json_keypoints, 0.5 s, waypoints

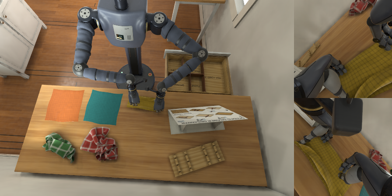R 493 108 189, -5 -2 -100, 94 32 -5, 4, tips 15 37 125, 21 56 126, 4 56 125, -13 56 121, -28 59 109. L 526 261 161, -5 0 -100, -100 7 5, 65, tips 6 24 117, 21 -56 125, 4 -56 125, -12 -57 122, -28 -59 109. Base. Camera 788 196 1202, -30 -1 -95, -7 100 1
{"right": {"points": [498.1, 110.0, 309.0, 481.5, 104.0, 189.7, 503.7, 111.7, 188.5], "thumb": [15.4, 37.3, 124.7], "index": [21.2, 56.1, 125.6], "middle": [3.9, 55.5, 125.4], "ring": [-12.7, 56.1, 121.4], "little": [-28.0, 58.7, 108.9]}, "left": {"points": [532.1, 260.9, 280.9, 483.3, 264.2, 163.4, 567.9, 258.4, 158.8], "thumb": [6.0, 24.3, 116.8], "index": [21.1, -55.7, 125.2], "middle": [4.0, -55.6, 124.9], "ring": [-12.3, -56.6, 122.0], "little": [-27.9, -58.6, 109.5]}, "base": [0.0, 0.0, 0.000]}

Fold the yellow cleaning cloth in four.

{"right": {"points": [502.7, 113.4, 284.2, 486.4, 107.3, 164.9, 508.2, 115.0, 163.8], "thumb": [15.3, 37.6, 124.2], "index": [21.2, 55.9, 125.2], "ring": [-12.7, 56.8, 121.3], "little": [-28.0, 59.5, 108.9]}, "left": {"points": [532.2, 261.0, 280.2, 483.0, 264.4, 162.7, 568.3, 258.5, 158.0], "thumb": [6.0, 25.3, 116.4], "index": [20.6, -55.9, 125.0], "middle": [3.9, -56.3, 125.2], "ring": [-12.3, -56.5, 122.0]}}
